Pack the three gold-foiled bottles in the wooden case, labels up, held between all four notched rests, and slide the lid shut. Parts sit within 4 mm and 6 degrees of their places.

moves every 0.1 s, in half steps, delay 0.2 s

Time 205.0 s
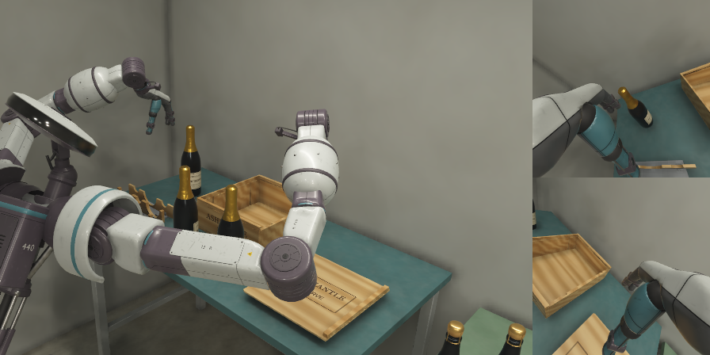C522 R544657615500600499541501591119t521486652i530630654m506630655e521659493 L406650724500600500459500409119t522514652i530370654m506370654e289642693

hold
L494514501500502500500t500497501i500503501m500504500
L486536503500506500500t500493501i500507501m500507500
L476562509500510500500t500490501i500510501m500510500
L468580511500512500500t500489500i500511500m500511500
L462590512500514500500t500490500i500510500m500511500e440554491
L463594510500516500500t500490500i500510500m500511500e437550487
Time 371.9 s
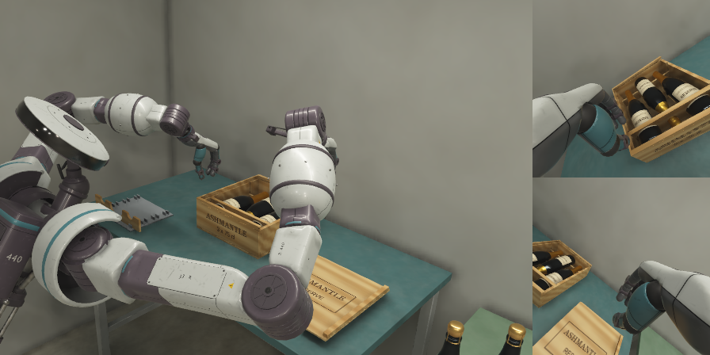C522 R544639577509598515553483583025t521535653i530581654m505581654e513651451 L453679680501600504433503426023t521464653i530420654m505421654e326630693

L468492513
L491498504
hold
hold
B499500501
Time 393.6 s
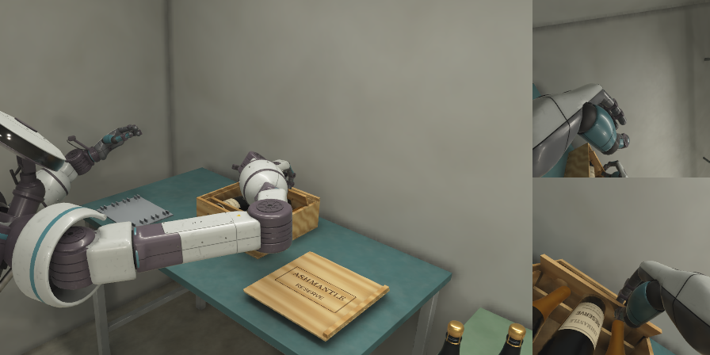C522 R526698695530590533558456569002t521546653i529569654m506569654e511659543 L378659726582462458462518409020t521462653i530422655m506422654e262735642

R499500497496500502500
R502500501490500508500e495484511
R507498507484500514500
R510498511481500519500
R511498512477500521500
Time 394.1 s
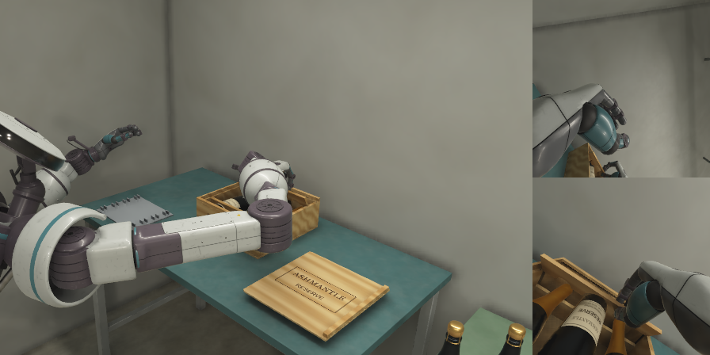C522 R526698694527591530559459570002t521546653i529569654m506569654e511658544 L378659725582462458462518409020t521462653i530422655m506422654e262735642

R514500516476500523500
R514502516476502523500
R514502516477502521500e474482554
R513502513480500518500
hold
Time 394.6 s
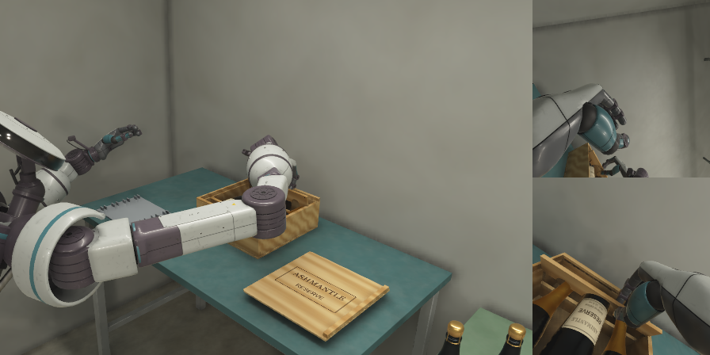C522 R528699697509599511564485575002t521546653i529569654m506569654e506653555 L378659725582462458462518409020t521462653i530422655m506422654e262735641

R502500501496500502500
hold
hold
R502506501t499516494i501491497
R502514501t499513496i501492498m500495498
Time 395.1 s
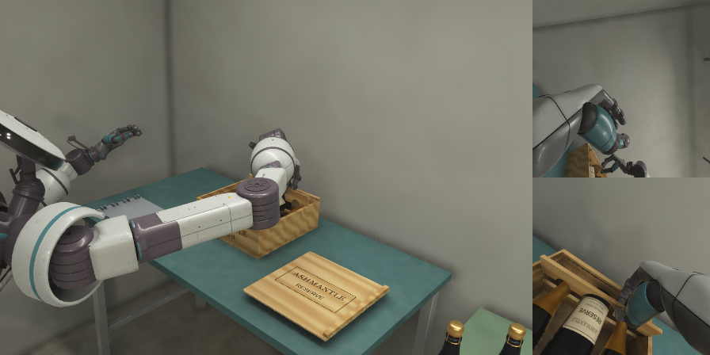C522 R529699698501600501565498576002t521546653i529569654m506569654e503652562 L378659726582462458462518409020t521462653i530422655m506422654e263734641

R502522501499500502500t498511496i500494498
R501524498t498510497i500495498m500496498
R501528498499500502500t498509497
R501530498t498508498m501497499
R503526499i499496499
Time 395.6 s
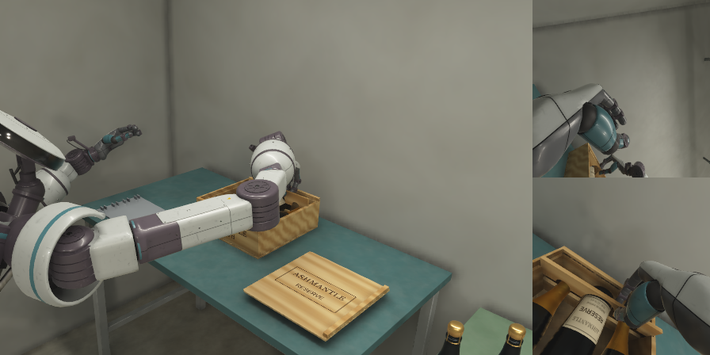C522 R529703698501600501565499576003t521545653i530569654m505569654e503653562 L378659726582462458462518409020t521462653i530422655m506422654e262734641

R504520498t499507498
R501514498502500501500
R501510498t499505498i500497499m500497499
R501506498t500502500i500499500m500499500
Rt500499500i500501500m500501500
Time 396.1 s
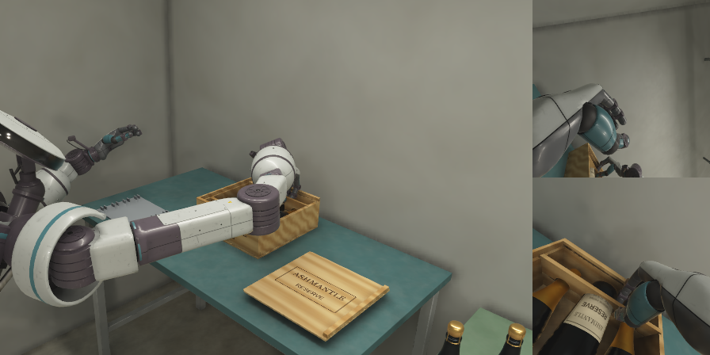C522 R529709698500600501565499576004t520545653i530570654m506569655e503656562 L378659726582462458462518409020t521462653i530422655m506422654e262734641

Ri500501500
Ri500501500m500501500
Rt500499500i500501500m500501500
Rt500497500i500503500m500503500
Rt500494500i500506500m500507500
